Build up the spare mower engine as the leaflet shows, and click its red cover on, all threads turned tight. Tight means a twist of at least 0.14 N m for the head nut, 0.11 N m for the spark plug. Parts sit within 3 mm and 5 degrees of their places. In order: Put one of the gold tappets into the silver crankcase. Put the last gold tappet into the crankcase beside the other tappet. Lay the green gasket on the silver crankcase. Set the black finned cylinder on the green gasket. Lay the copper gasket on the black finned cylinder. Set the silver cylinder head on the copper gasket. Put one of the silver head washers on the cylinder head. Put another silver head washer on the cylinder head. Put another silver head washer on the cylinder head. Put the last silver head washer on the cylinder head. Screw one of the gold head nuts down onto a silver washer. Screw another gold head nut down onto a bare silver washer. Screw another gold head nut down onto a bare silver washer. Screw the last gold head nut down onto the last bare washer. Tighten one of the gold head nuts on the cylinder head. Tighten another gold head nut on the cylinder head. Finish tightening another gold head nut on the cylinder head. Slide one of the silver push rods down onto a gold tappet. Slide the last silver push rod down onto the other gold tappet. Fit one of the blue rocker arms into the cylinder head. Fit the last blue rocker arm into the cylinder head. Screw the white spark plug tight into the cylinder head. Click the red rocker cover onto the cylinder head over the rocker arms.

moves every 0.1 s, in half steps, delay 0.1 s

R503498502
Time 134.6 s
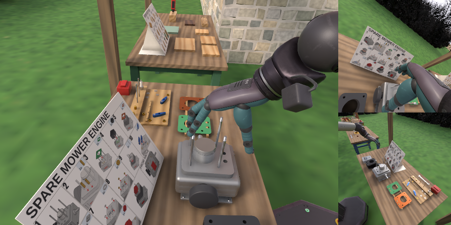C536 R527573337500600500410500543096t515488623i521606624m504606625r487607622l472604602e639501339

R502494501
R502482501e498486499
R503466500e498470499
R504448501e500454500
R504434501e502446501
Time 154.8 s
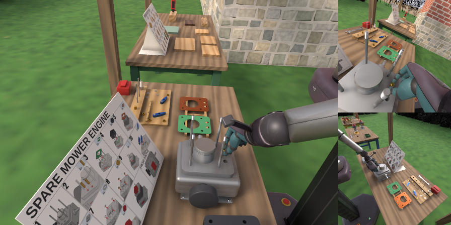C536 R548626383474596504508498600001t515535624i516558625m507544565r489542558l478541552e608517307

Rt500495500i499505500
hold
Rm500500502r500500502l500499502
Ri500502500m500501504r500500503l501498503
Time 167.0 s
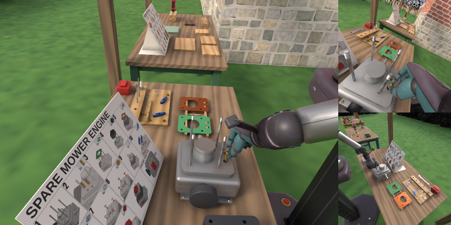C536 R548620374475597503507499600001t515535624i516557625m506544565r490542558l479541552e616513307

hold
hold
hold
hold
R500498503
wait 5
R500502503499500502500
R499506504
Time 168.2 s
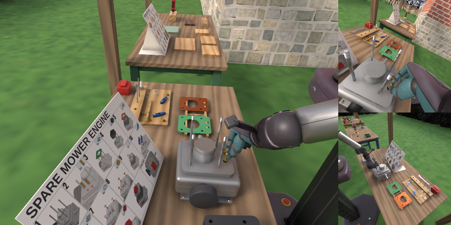C536 R548620374475597503507499600001t515535624i516557625m506544565r490542558l479541552e616513307

R499510504
R500510503
R500510500
R502510501t502509498r500501499
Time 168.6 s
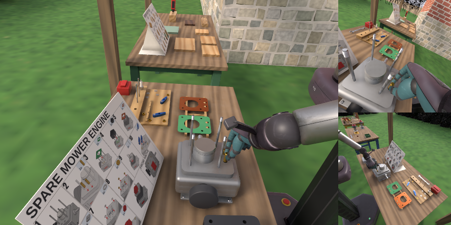C536 R548622374475597502507499600001t515535624i516557625m506544565r490542558l479541552e615514307

hold
hold
hold
hold
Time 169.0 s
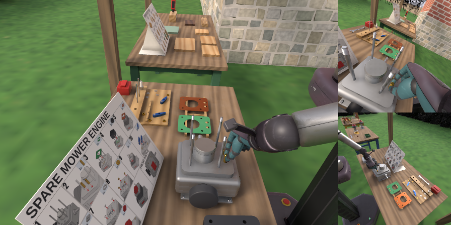C536 R548623374475597502507499600000t515536625i516558626m506544565r490542557l479541552e614515307

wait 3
R502506501502500504500
R503512500504500505500
R503516500
R503516500
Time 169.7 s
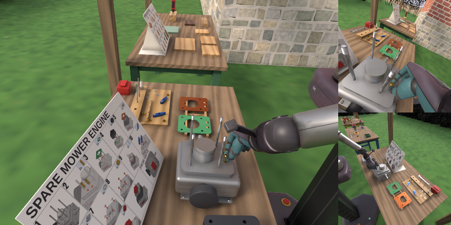C536 R548624374474596503507499600000t516536625i516558626m506544565r490542557l479541552e615516306

hold
R502506501
hold
hold
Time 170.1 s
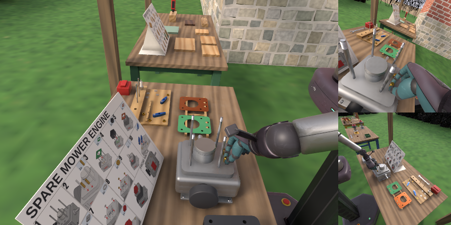C536 R548626374473596504507498600000t516536625i516558626m506544565r490542557l479541552e616519305

hold
Rt500504499i500496499
Rt500499500i500499500
Rt500498500i500502500
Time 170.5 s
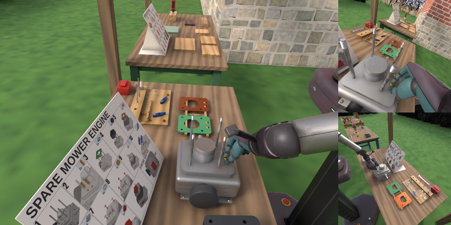C536 R548626374473596504507498600001t515535625i516558626m506544565r490542557l479541552e616519305

Rt500496500i499504500
Rt500494499i499507499m500500502r500500502l500499502
Ri499505500m500501504r500500503
Rt500497500m500500504r500500504l500499505
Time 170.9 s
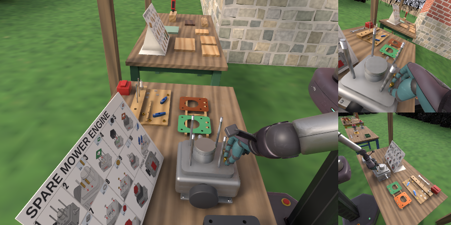C536 R548626374473596504507498600006t515532625i515562626m506544565r490542558l479541552e616519305

Rm500500504r500500504l500499504
R500494503t500501500r500497504l500500503
R500484503t500501500m500500502r500498504l500500502
R500470503m500500502
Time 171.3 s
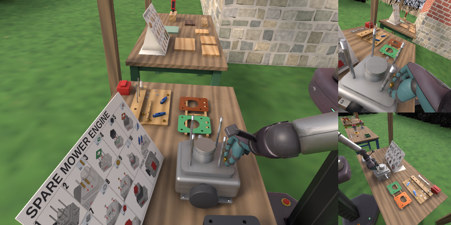C536 R548626374473596504507498600010t515529624i515565626m506544570r490541564l478539557e616519305

R502456501m500500502r500500502l500500502
R502456501m500500502
Rm500500502l501500501
hold
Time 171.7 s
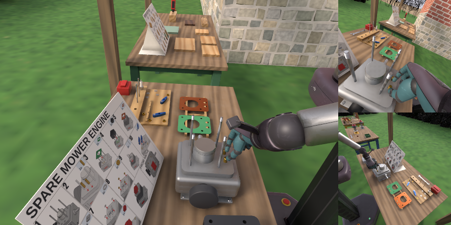C536 R548620374472596504507498600010t515529624i515565626m507544572r490540566l478539559e618515306

Rm500500502
hold
R502498501
hold
Rt500496501i500506501
Rt499483502i499519502
Rt500469501i500532500
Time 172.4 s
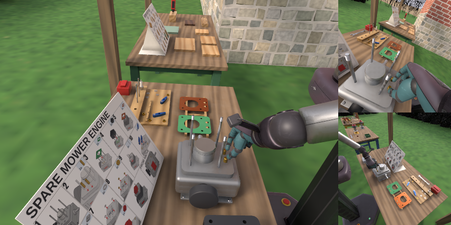C536 R548619374473596504507498600011t515529625i515566626m507544574r490540566l479540559e619513306

Rt500465498i500533497
Rt501474496i501522496
Rt500486497
hold
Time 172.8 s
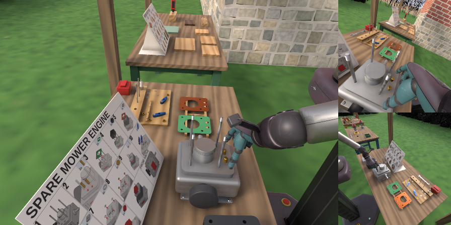C536 R548619374473596504507498600065t515493625i515602625m507544575r490540566l479540559e619513306

hold
R516498516500510497500t500510501i500495501
R531500532501520496500t500511501i500489501
R550506550499532494500t500514500i500487501
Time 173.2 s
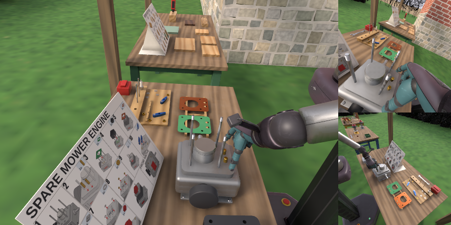C536 R548619374473596504508498600069t515490624i515604624m507544575r490540566l479540559e618513306

R561514563497540493500t500512494i500487494
R569520568496546492500t500513488i500488488
R573524573497548490500t501517495i500486499m500499499r500500499l500500499
R571526572497548490500t500498501i500501500r499500500l500499500
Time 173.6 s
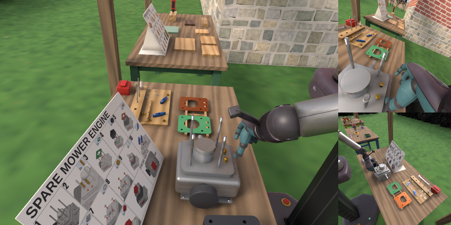C536 R557620383477597508527498596041t515508619i515585620m507544575r490540566l479540559e613513308

R569528576494550491500t500498498i500500495
R560528574494550491500t500504497i501495498r500500499
R549528576493550493500t502526493i503476495m500500498r500500497l500501498
R536528577493548493500t500501496i500501498m500500501r501500500l500501500
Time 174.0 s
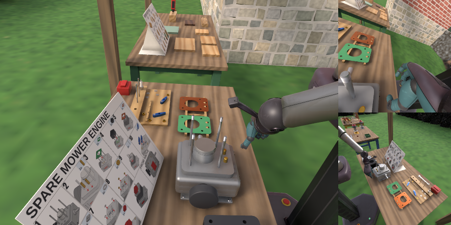C536 R568625395485598511552499585034t515512616i515581616m507543574r490540566l479539560e599514312

R524528578493548493500t501507499i501492495m500500499r500500499l500500499
R511528579493548493500t499484500i498514497m500500502r500500502l500500501
R495528580492548494500t500499500i500500499m500501500r500501500
R481528582492548494500t501512496i501490497m500500498r500501498l501500498
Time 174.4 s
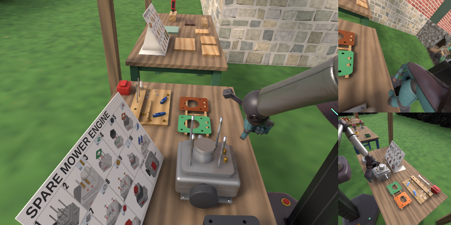C536 R573630407492599510573499568021t516522614i516572613m507543573r490540565l478539559e580517321

R469528583491548496500t500498500i500501499m499500500r500500501l501500500
R456528584491550496500t499491499i499509500m500500501l500500501
R443528585492550497500t499486499m500500502r500500502l500500502
R430528585492548497500
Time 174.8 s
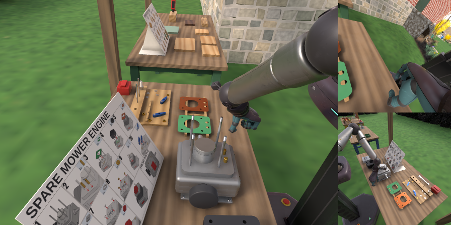C536 R568634419497600507589499546025t516519613i516575612m506543573r490540565l479539559e562523338

R423528585491548499500
R419528587490548500500i500501500
R419530587490548500500e447554641
R421530584490546500500e459558638
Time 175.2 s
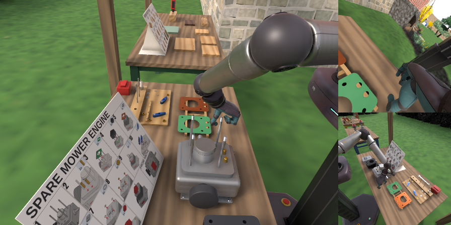C536 R557639433500600503598499520035t515512611i515581613m506543574r490540566l479539560e549531358

R427532576492542501500
R446534555493530503500
R469536534496520502500
R487526515
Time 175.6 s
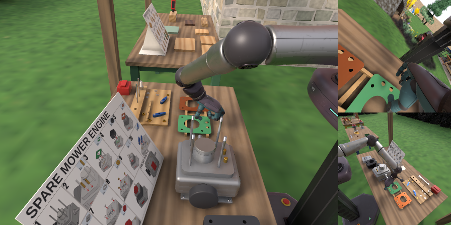C536 R544644445500600498600500497035t515512611i515582613m506543574r490540566l479539560e544540378

R495514507
hold
hold
hold
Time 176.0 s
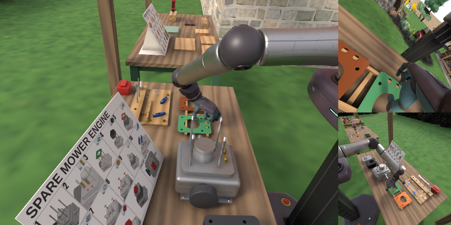C536 R543648447500600497600500492035t515512611i515582613m506543574r490540566l479539560e543543383

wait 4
R503516500
R503530500497498500500
R503534500
R503528500
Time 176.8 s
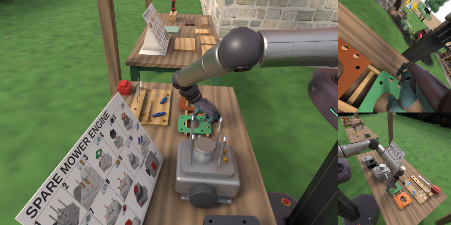C536 R543651447500600497600500493035t515512611i515582613m506543574r490540566l479539560e543544383

R501516498
hold
hold
hold
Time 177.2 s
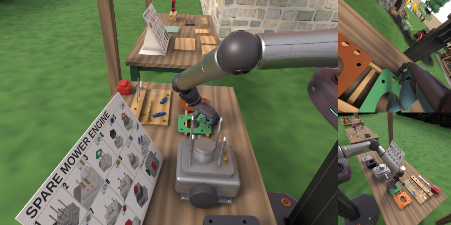C536 R543653446500600496600500493035t515512611i515582613m506543574r490540566l479539560e543547385

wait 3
R503500500
hold
hold
Rt501505495i501495495
hold
hold
Rt500504499i500497499
